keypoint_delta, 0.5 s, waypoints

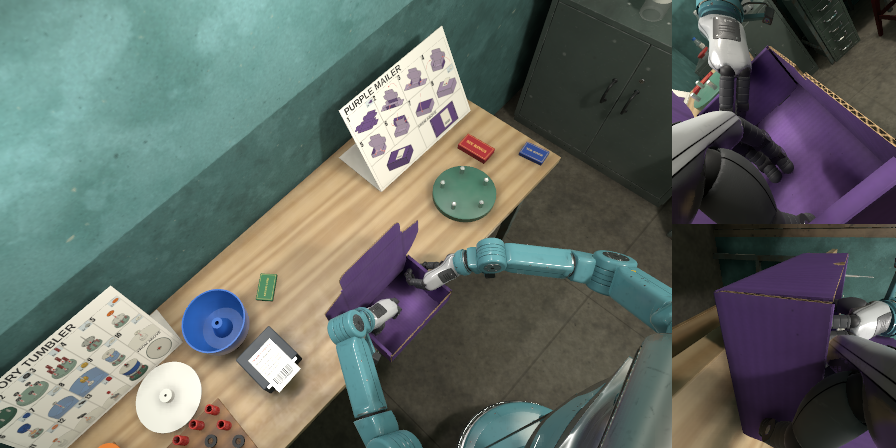R 82 1228 472, -53 65 54, -71 0 -70, 16, tips 17 34 123, 22 67 126, 4 64 124. L -10 1250 336, 1 100 -1, -70 0 -72, 43, tips 16 -18 124, 21 -75 125, 4 -77 125. Base. Camera 2067, -10 89 45, 99 11 0

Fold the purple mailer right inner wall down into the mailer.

R499497503489498490512498513t499522491i498477493m500492498 L499515498497499493503501499t499500500i500499500m500500501 B500500500
